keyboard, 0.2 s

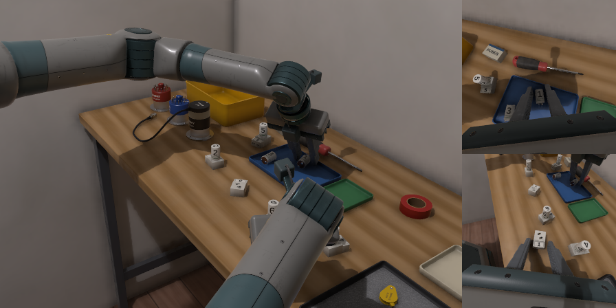R 87 574 681, -7 77 63, 99 0 11, 45. L 182 571 1011, 26 87 42, 86 -1 -51, 32. Camera 1392, 0 49 87, 100 -1 0

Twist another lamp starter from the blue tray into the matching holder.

R> x39 L> x26
